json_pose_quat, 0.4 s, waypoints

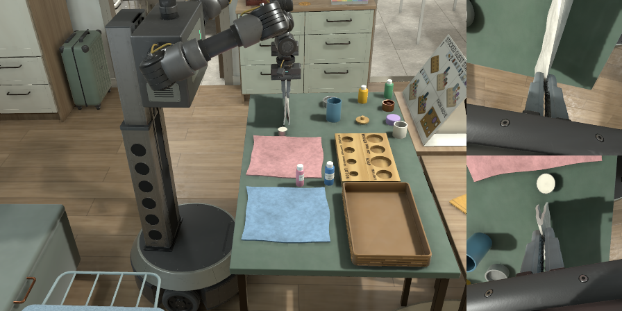R 454 57 147, 0 0 -100, -100 -8 0, 5. L 437 274 147, 0 0 -100, -100 -8 0, 5. Base. Camera 563 -1724 1081, -15 81 -56, 99 14 -6
{"right": {"position": [0.454, 0.057, 0.147], "rotation": [0.002, -0.736, 0.677, -0.001], "gripper": 0.005}, "left": {"position": [0.437, 0.274, 0.147], "rotation": [0.002, -0.734, 0.679, 0.000], "gripper": 0.005}, "base": [0.000, 0.000, 0.000]}

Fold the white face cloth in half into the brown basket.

{"right": {"position": [0.455, 0.057, 0.201], "rotation": [0.000, -0.735, 0.678, -0.001], "gripper": 0.002}, "left": {"position": [0.436, 0.273, 0.201], "rotation": [0.001, -0.735, 0.678, 0.000], "gripper": 0.000}}
